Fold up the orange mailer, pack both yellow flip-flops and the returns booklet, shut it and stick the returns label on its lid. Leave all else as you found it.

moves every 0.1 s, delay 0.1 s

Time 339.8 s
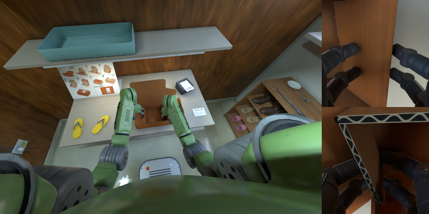C559 R514691347498599515401500485000t518497645i518511645m482507643r482492644e544637267 L458678338500600501401500484039t518526646i518472647m482472647r482527647e454624262

Li500502499
L498504500i500503500m500502500
L494512500
L491519499i500503500
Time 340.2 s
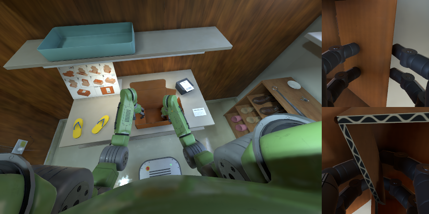C559 R515691347498599515401500485000t518497645i518511645m482507643r482492644e545637267 L458679339500600501401500484038t518526646i518472647m482472647r482527647e454624262

L491520499
L494517499i500502499m500502499
L496515500
L498513500
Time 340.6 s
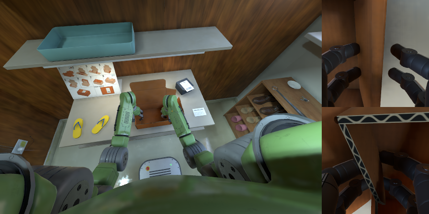C559 R515691347498599515401500485000t518497645i518511645m482507643r482492644e545637267 L456686338501600500401501484038t518526646i518473646m482473647r482527647e453627261

L498508500500500501500i500503500
L498504499
Lm500504500
Li500505500
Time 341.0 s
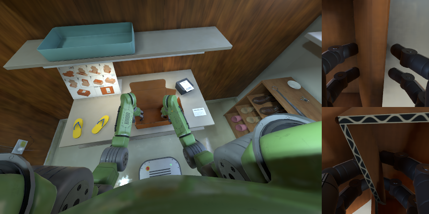C559 R514691347497599515401500485000t518497645i518511645m482507643r482492644e544637267 L455688338500600501401500484039t518526646i518471647m482472647r482527647e453627261

Lt500497500i500502500m500501500r500496500
Lt500496500i500501500r500494500
Lt500496500i500501500m500501500
Lt500496500i500501500m500501500r500494500
Lt500496500i500501500m500501500r500494500
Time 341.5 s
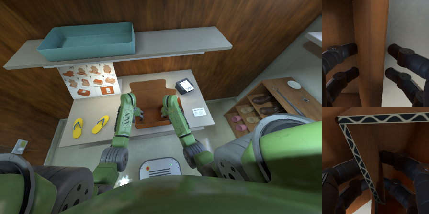C559 R514691347497599515401500485000t518497645i518511645m482507643r482492644e544637267 L455688338500600501401500484037t518522646i518470647m482470647r482521647e453627261

Lt500496500i500501500m500501500r500494500
Lt500496501i500501500m500501500r500494500
Lt500496501i500501500m500501500r500494500
Lt500495500i500501500r500494500
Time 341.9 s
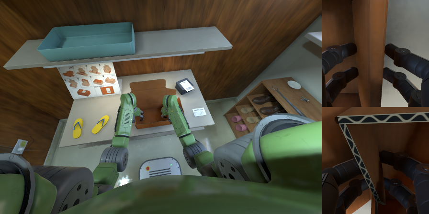C559 R514691347497599515401500485000t518497645i518511645m482507643r482492644e544637267 L455688338500600501401500484033t518518647i518469647m482469647r482515647e453627261

Lt500494500i500501500m500501500r500494500
Lt500494500r500499500
Lt500494500i500501500m500501500
Lt500498500r500497499
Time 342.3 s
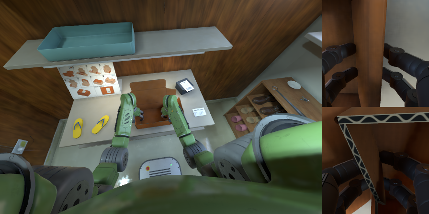C559 R515691347498599515401500485000t518497645i518511645m482507643r482492644e544637267 L455688338500600501401500484027t519511647i518468647m482469647r482512648e453627261

Lt500490495i500516496m500516496r500482492
Lt500482490i500530490m500530490r500470484
Lt500476485i500539484m500539484r500464477
Li500535486m500535486
Lt500479488i500527489m500527489
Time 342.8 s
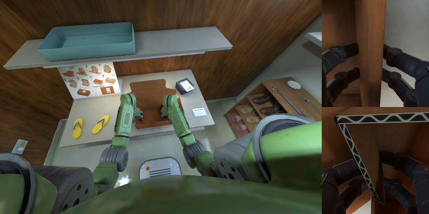C559 R515691347498599515401500485000t518497645i518511645m482507643r482492644e545637267 L455689338499600500401499484015t518507645i518477645m482477645r482507646e453627261

Lt500481490i500520492m500520492r500469481
hold
hold
hold
hold
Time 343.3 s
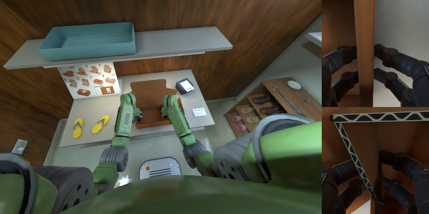C559 R515691347498599515401501484000t518496645i518511645m482507643r482492644e545637267 L454689338499600500401499484004t518503644i518483644m482483644r482503645e454627261

L504499501
L503499501
L502499500
L502499500
L501499500
hold
L500499500
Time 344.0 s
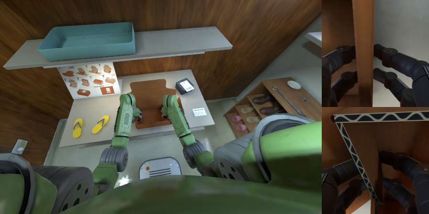C559 R515691347498599515401500484000t518497645i518511645m482507643r482492644e545637267 L454689338499600500401499484004t518502644i518483644m482483644r482502645e453627261

hold
Li500523490m500523490r500471480
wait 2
Lt500488493i500516494m500517494r500479487
L500500500t500496498i500505499m500505499r500493497
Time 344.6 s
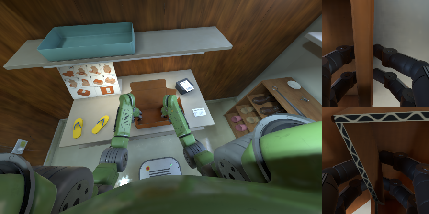C559 R515691347498599515401500485000t518497645i518511645m482507643r482492644e545637267 L454689338500600500401500484004t518502644i518482644m482483644r482502645e453627260

L500501500t500501500i500499500m500499500r500501500
L500498500t500501500i500499500r500501500
L502481500t500502500i500499500m500499500r500501500
L503463501t500502500i500498500m500498500r500502500
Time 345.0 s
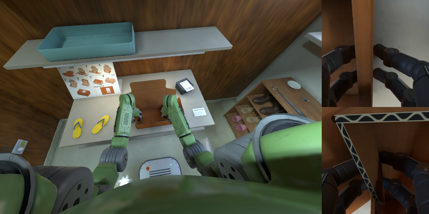C559 R515691347498599515401500485000t518497645i518511645m482507643r482492644e545637267 L454686337500600500401500484009t518505645i518480645m482480645r482505646e453627260

L503454501t500509500i500493500m500493500r500508499
L502457501t500516500i500492501m500492501r500517499
L497468500t500516501r500518500
L491481499t500509501i500498501m500498501r500511501
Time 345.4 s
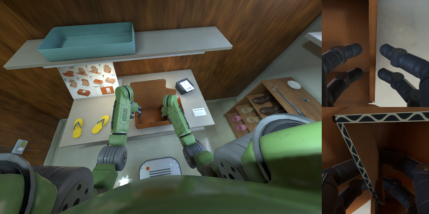C559 R515691348498599515401500485000t518497645i518511645m482507643r482492644e545637267 L454670338500600501401500484027t518516645i518474645m482474645r482515645e453622262

L489494499t500502501i500501501m500501501r500503501
L491503499i500503501m500503501r500499501
L495509499i500504501m500504501
L498511500i500504500m500504500
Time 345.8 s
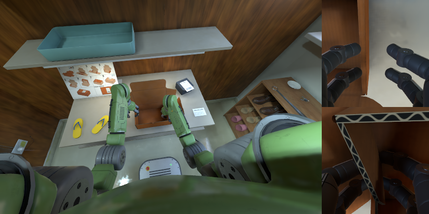C559 R515691347498599515401500485000t518497645i518511645m482507643r482492644e545637267 L451668337500600500401500484031t518521646i518474646m482474646r482522646e452620262

L500508500i500504500m500504500
hold
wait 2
L499506500
L499511500
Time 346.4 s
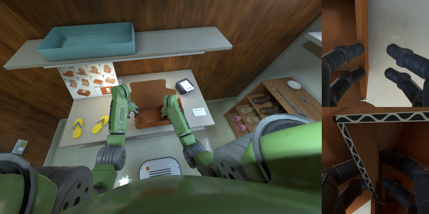C559 R515691348498599515401500485000t518497645i518511645m482507643r482492644e544637267 L450670337500600501401500484027t518521646i518479646m482479646r482521647e452622262

L499515500i500500501
L498518499
Li500498503
Li500495504m500496503
